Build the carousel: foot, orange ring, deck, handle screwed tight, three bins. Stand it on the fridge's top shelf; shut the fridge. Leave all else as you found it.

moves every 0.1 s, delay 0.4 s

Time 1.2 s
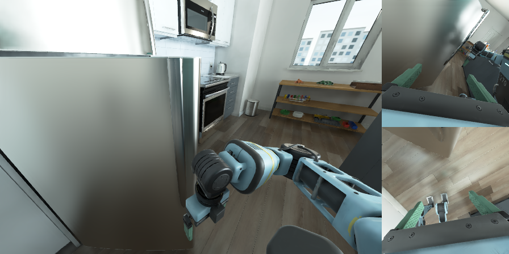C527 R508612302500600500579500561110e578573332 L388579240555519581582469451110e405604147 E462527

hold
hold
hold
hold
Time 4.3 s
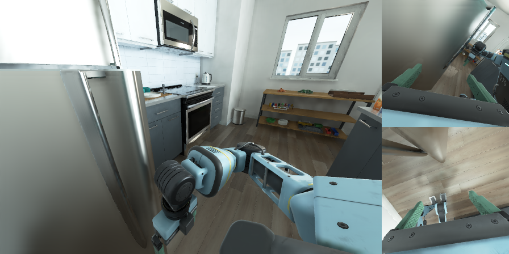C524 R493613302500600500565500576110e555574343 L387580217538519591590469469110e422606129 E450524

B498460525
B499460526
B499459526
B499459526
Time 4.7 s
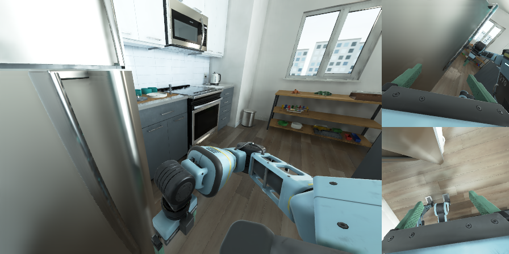C524 R493613302500600500565500576110e555574343 L387580217538519591590469469110e422606129 E450524

B499459526
B499459527
B499459527
B499459527
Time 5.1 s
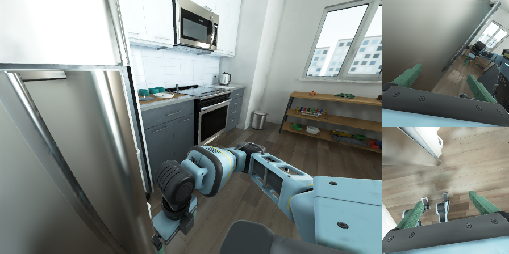C524 R493613302500600500565500576110e555574343 L387580217538519591590469469110e422605128 E450524

B498459526
B498459525
B499459526
B499460526
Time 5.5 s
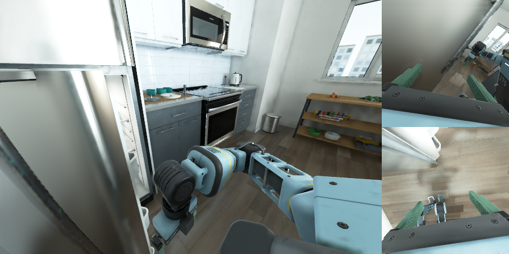C524 R493613302500600500565500576110e555574343 L387580217538519591590469469110e421606129 E450524

B499461525
B499462525
B499462525
B499463524
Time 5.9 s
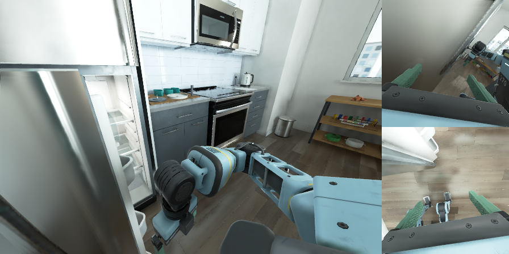C524 R493613302500600500565500576110e555574343 L387580217538519591590469469110e421606129 E450524

B499464523
B499465522
B498466522
B498467521
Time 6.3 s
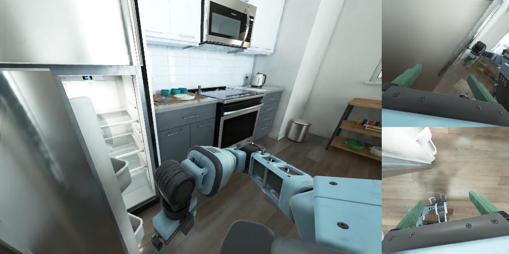C524 R493613302500600500565500576110e555574343 L387580217538519591590469469110e422606128 E450524

B499468520
B499469519
B499471519
B499473518
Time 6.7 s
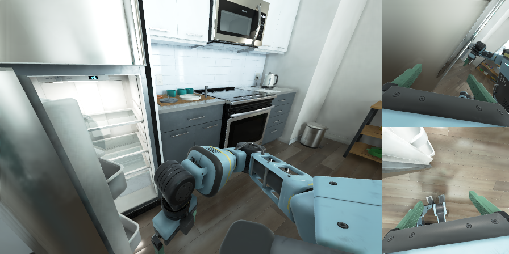C524 R493613302500600500565500576110e555574343 L387580217538519591590469469110e422605129 E450524

B499474517
B499475516
B499477515
B499479513
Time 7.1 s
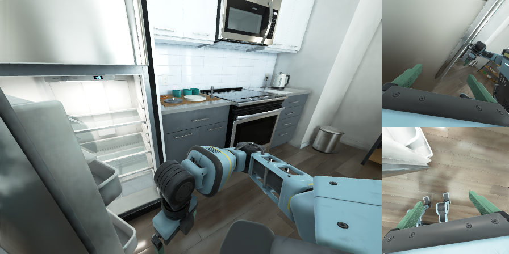C524 R493613302500600500565500576110e555574344 L387580217538519591590469469110e422606129 E450524

B499480512
B499482511
B500484510
B500486509
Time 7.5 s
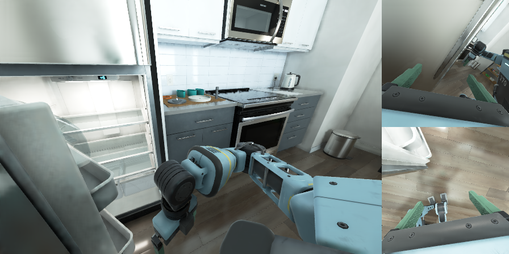C524 R493613302500600500565500576110e555574344 L387580217538519591590469469110e422605129 E450524

B499488508
B499490507
B500492505
B500494504
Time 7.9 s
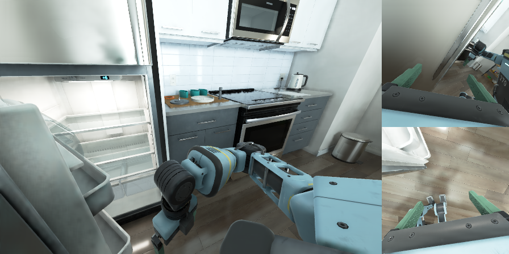C524 R493613302500600500565500576110e555574344 L387580217538519591590469469110e423606129 E450524

B500495503
hold
hold
hold
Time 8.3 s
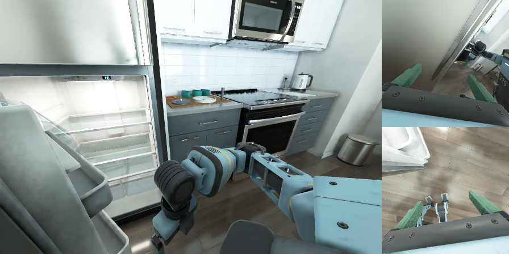C524 R493613302500600500565500576110e555574345 L387580217538519591590469469110e423605129 E450524

hold
R500498500 L500497500
R500494500e500498498 L500493500e500490496
R500488500e501495496 L500488500e500483494
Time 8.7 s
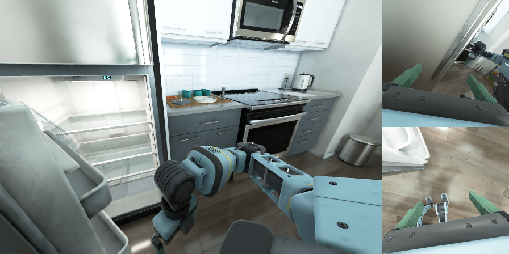C524 R493613302500600500565500576110e555574345 L387580217538519591590469469110e424605129 E450524

R500484500e501491496 L500484500e500479494
R500481500e501487496 L500481500e500478495
R500477500e501483497 L500477500e499475496
R500473500e500481497 L500473500e498473496
